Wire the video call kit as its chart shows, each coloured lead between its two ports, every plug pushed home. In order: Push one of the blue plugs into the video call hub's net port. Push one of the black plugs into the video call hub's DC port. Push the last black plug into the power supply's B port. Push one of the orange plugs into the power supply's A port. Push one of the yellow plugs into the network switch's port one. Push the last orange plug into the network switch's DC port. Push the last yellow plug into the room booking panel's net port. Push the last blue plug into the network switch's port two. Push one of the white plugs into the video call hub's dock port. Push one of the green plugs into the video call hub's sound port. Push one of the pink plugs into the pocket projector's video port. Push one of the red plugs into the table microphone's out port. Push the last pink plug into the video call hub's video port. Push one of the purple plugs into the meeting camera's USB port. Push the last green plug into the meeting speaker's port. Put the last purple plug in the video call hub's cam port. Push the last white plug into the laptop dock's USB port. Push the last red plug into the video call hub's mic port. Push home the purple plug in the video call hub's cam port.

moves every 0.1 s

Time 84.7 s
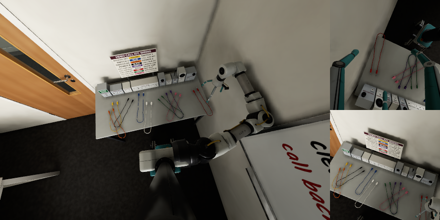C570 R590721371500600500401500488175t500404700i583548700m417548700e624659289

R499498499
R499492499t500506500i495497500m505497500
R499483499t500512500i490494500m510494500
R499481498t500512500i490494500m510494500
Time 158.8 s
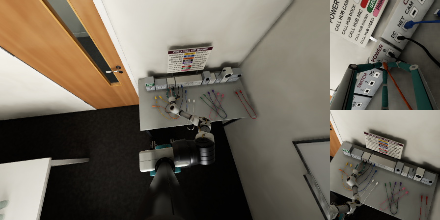C570 R506791423488524596503597476021t500483699i514508699m485508699e571729299

R500500496i502501501m499501501
R500502494t500501500i501501500
R500503492m501499500
R500503492
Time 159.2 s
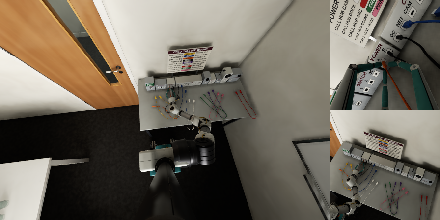C570 R506792421488524596503597476022t500483699i515509699m485509700e571730299

hold
R500500496
hold
Ri500500501
hold
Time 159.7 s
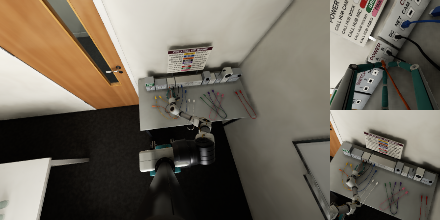C570 R506793420488524596503597476022t500483699i515509700m485508700e571730298

hold
Rt500505500i495498500m505497500
Ri494497499
Rt500505500i494497499m505497500
Rt500501500i498499499m502499499
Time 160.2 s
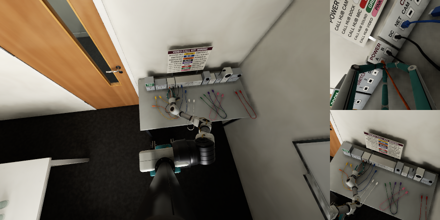C570 R506793420488524596503597476011t500488699i510506699m490506700e571730298

Rt500506498i492495497m509495497
Rt500502500i499499500m502499500
Rt500504498i495497498m506497498
Rt500506498i493496498m507496497
Rt500507498i491495497m509494496
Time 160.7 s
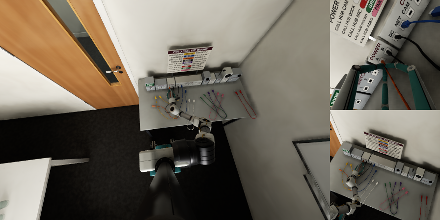C570 R506793420488524596503597476002t500492698i506504698m494503699e571730298

Rt500505499i493496498m507496497
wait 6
R499498500
R499496502
R498495504
R498495506
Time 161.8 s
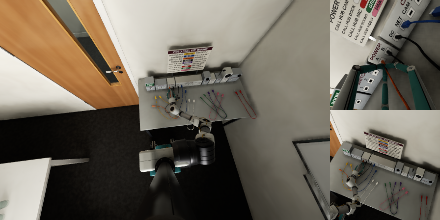C570 R506792421488524596503597476002t500492698i506504698m494504699e571730298

R499496507t500506498i492495497m509495497
R499496509
R499496511t500506498m510494496
R499496512t500506498i491493496m510493496
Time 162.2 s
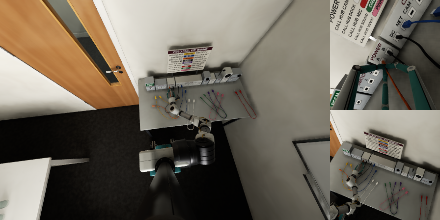C569 R506792422488524596503597476002t500493698i506505698m494505698e571730299

R499496512t500507498i490493496m511492496
Ri489492495m512492495
R499496508t500508497i487492495m513491495
Rt500509497i487491495
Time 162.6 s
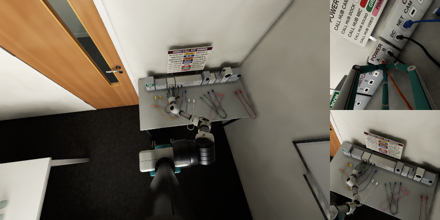C569 R506792423488524596503597476002t500494698i507505698m495505698e570730300

Rm514491494
Rt500509497i486490494m514490494
hold
hold
Rt500510497i485490494m515490494
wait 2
R500496504t500508497i487491495m513491494
R500496500t500499499i496497498m503497498
R500497499t500490502i507503501m492503501
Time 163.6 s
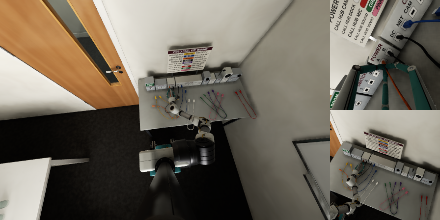C569 R506792423488524596503597476002t500494697i507505698m494505698e570730299

R500496498t500487502i511505501m488505501
R500495495t500487502i512506502m487506502
R501493491t500494500i507503501m493504501
R501488487t500499500i503502501m498501500
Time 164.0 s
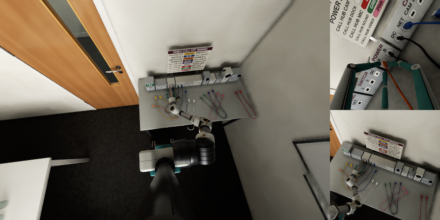C570 R506791421488524596503597476029t500479699i517510699m482510700e572730298

R500483482i502501501m501500500
R494485473499498499500i501500500
R488489465498495498500i499499500
R486493463495490497500
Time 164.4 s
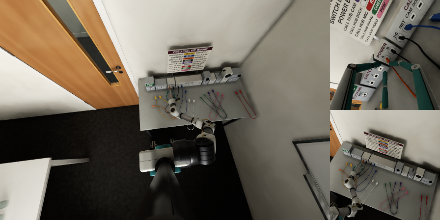C570 R504787412485526595505597474028t500480699i518510700m483510700e578729294

R487494467493485497500
R490494473491482496500
R491495476490480496500
R492495478490480496500
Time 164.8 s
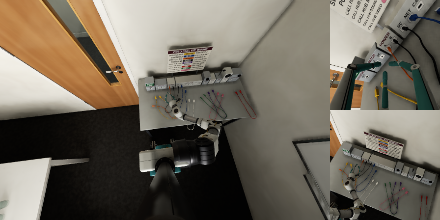C570 R500786402468537587515593466027t500480699i517510700m483510700e588724292

R492495479490480496500
R491495478489480496500
R490495477490480495500
R488495473491483496500
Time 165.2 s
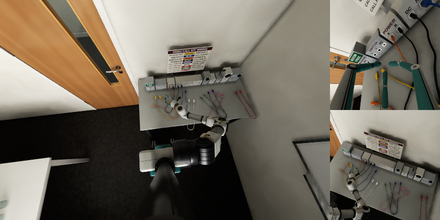C570 R495786394452548573528588461027t500480699i517510700m483510700e597715295

R487496471493487497500
R488497473495492498500
R490498478
R493499486
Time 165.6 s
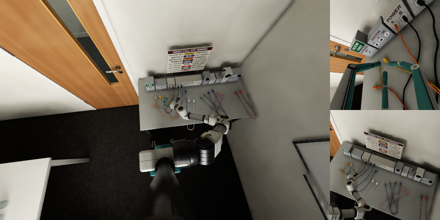C570 R491785386447553566533585459027t500480699i517510700m483510700e600709298

hold
hold
hold
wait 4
R491500511501497500500
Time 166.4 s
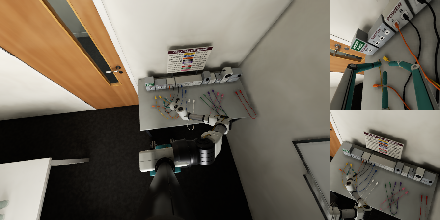C570 R491786385447553566533585459027t500480699i517510700m483510700e600709298

R482502524501494500500
R472508538500492500500
R468514542500491500500
R473521534500493500500
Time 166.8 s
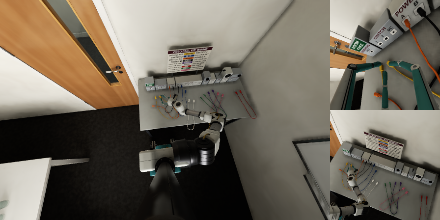C570 R482789397441552561537585462027t500480699i517510700m483510700e592712304

R482526522
R490526509
R495521504
R498512501
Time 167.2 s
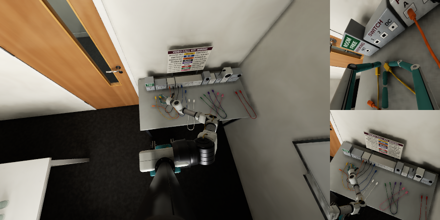C570 R479797401439553560538585463027t500480699i517510700m483510700e583720303

hold
R499501499
hold
Ri500501500
R499499499
R499500499t500505500i495499500m504499500
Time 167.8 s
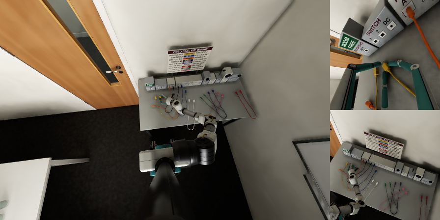C570 R479798401439553560537585463026t500480699i517509699m483509699e581722302

Rt500510500
R499501499t500505500i495499500m504499500
Rt500505500i495498500m504499500
Rt500501500i499501500m501501500
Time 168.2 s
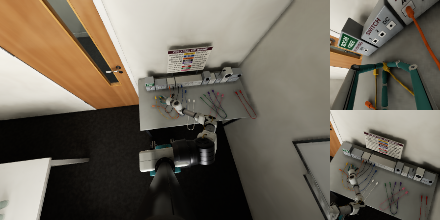C570 R479799401440553560537585463015t500488699i513506700m486506699e581723301

Rt500506498i493497498m507498498
Rt500511496i485493494m515494495
Rt500516493i478489490m522489490
Rt500514494i477489489m523489490
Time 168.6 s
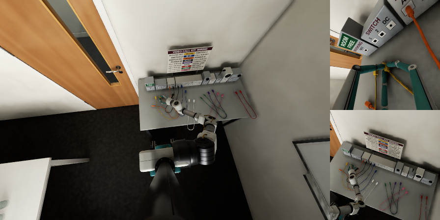C570 R479799401440553560537585463007t500495697i511504699m488505698e581723301

Rt500512495i478490490m522490490
Ri477490490m523490490
hold
R499498499t500512495i476489489m524489489
R499492499t500513495i475489489m525489489
R499486499
R499480500
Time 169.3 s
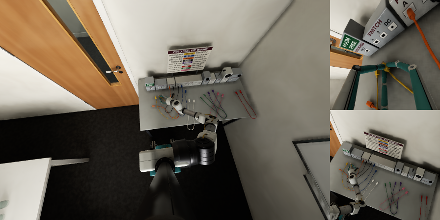C570 R479796401440553560538585463007t500495697i511504699m488505698e582721302

R498479500500501500500
R494483505500506500500
R489488510500511500500
R486493512500517500500
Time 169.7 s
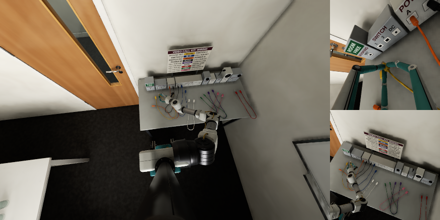C570 R477792403444552564534585460007t500495697i511504699m488505698e583716308

R487496511500521500500
R489497508500524500500t500512496i474490489m525490489
R489497506500524500500
R490497506500524499500
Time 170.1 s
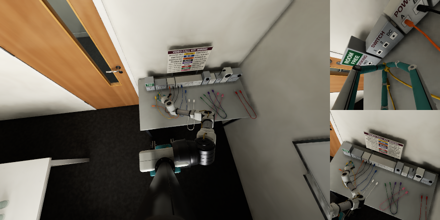C570 R475791407460552575524585454007t500495697i511505699m488505698e575717311

R490498507500524499500t500511495i475491489m525491489
R489498510500525499500t500510496i476491490m524491490e456514505
R487498511500524499500i477492490m523492490
R488498513500517500500i476491490m524491490
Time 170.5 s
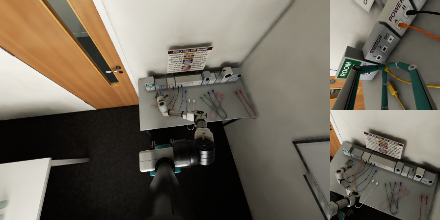C570 R473791412485553584509585448007t500495697i511505699m488505698e562722313

R490499514500510500500
R495500511i475491490
hold
hold
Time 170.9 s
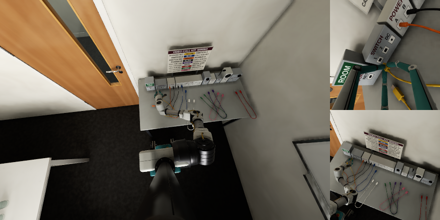C570 R472791415489553584506585448007t500495697i511505699m488505698e555723314

hold
hold
Rt500509497i475492490
hold
hold
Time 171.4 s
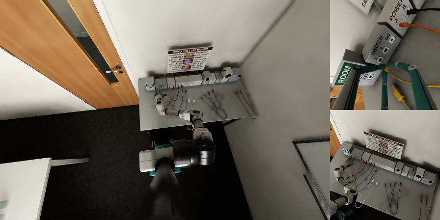C570 R472791415489553584506585448007t500495697i511505699m488505698e555723314

R499496502499499499500t500508497i476493490m524493490
R499495506498499499500
R499495508498499499500
R499497508
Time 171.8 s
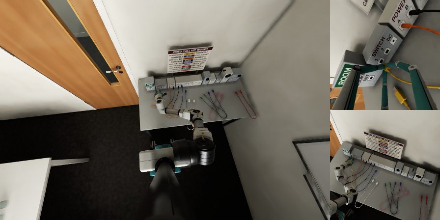C570 R472790417489554583507584446007t500495697i511505699m488506698e554722315

R498498507
R498498506
R498499507i476494490
R498499507
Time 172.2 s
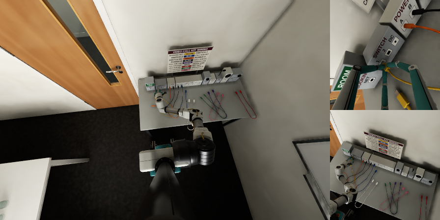C570 R471790420489555583508584446007t500495697i511506699m488506698e553722316

hold
Ri475492490
Ri474491489m525491489
Rm526491489
Ri475492490m525492490
hold
R499498502
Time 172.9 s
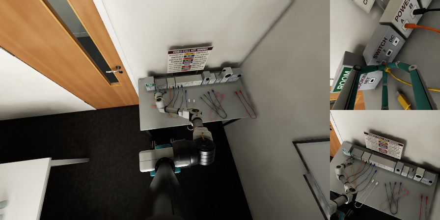C570 R471790421489555583508584446007t500496697i511506699m488506698e552721316

R498498504
R498498505
R498499506
R498499505t500506498m525492489
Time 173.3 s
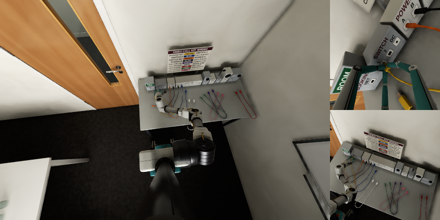C570 R471790422489555583508584446007t500496696i511507699m488507698e551721317

hold
R499498504i474491489m526491489
Rt500506498
Ri473491488m527490488
hold
Rm527490489
R499499504t500507498i472490488m528490488
